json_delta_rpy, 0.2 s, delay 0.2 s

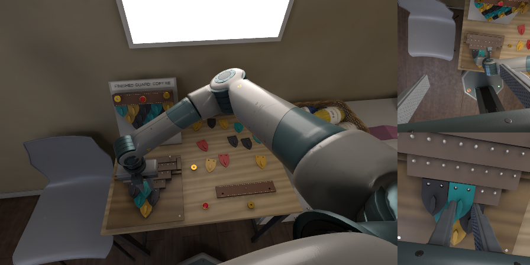R 492 48 58, 1 0 -100, -27 -96 0, 28. L 611 171 690, 0 0 -100, 0 -100 0, 128. Base. Head -21 50. Camera 128 -27 769, 59 -24 -77, -37 -93 0

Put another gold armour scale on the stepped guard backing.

{"right": {"position": {"x": 3.0, "y": -46.2, "z": -1.6}, "rotation": {"roll": 0.0, "pitch": -0.1, "yaw": -2.8}}, "left": {"position": {"x": 0.1, "y": -1.1, "z": 0.1}}}
